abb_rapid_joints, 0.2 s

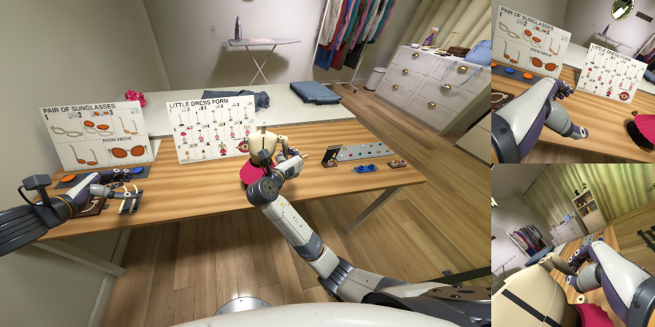R joints 14 11 -34 117 -63 -93 130, 559 -224 205, 94 -15 -30, -11 -98 16, 11, tips 15 33 124, 24 59 125, 7 59 125, -10 43 56, -22 42 51. L joints 50 96 -72 131 24 -16 128, 478 292 211, 35 -74 -58, -90 -43 0, 84, tips 15 3 124, 21 -96 126, 4 -96 125, -12 -96 122, -27 -95 107. Torso joints 640. Base. Head -8 46. Camera 130 -12 613, 69 -10 -72, -14 -99 0
T_ROB_R: MoveAbsJ [14.3,10.8,-33.8,117.2,-62.6,-92.7,130.1], vmax, fine, tool0;
T_ROB_R: g_MoveTo 11.0;
T_ROB_R: Set_thumb [14.5,32.9,124.0];
T_ROB_R: Set_index [24.2,59.2,125.4];
T_ROB_R: Set_middle [6.7,58.5,124.8];
T_ROB_R: Set_ring [-9.8,42.8,56.0];
T_ROB_R: Set_little [-21.9,42.1,50.5];
T_ROB_L: MoveAbsJ [50.1,96.5,-71.6,130.9,23.6,-16.4,128.1], vmax, fine, tool0;
T_ROB_L: g_MoveTo 83.7;
T_ROB_L: Set_thumb [15.2,2.7,124.4];
T_ROB_L: Set_index [20.8,-96.3,125.8];
T_ROB_L: Set_middle [3.8,-95.7,125.1];
T_ROB_L: Set_ring [-12.5,-96.1,122.0];
T_ROB_L: Set_little [-27.5,-94.8,107.1];
Set_torso [640.4];
Set_base [0.0,0.0,0.0];
Set_head [-8.1,45.8];

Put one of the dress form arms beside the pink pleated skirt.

T_ROB_R: g_MoveTo 13.0;
T_ROB_R: Set_thumb [14.5,30.9,124.0];
T_ROB_R: Set_index [23.2,61.2,125.5];
T_ROB_R: Set_middle [6.7,60.5,124.8];
T_ROB_R: Set_ring [-10.0,42.6,55.9];
T_ROB_R: Set_little [-21.3,41.2,50.9];
T_ROB_L: Set_thumb [15.5,3.2,124.4];
T_ROB_L: Set_index [20.8,-96.1,125.8];
T_ROB_L: Set_middle [3.9,-95.9,125.1];
T_ROB_L: Set_ring [-12.4,-96.2,122.0];
T_ROB_L: Set_little [-27.8,-96.6,106.5];
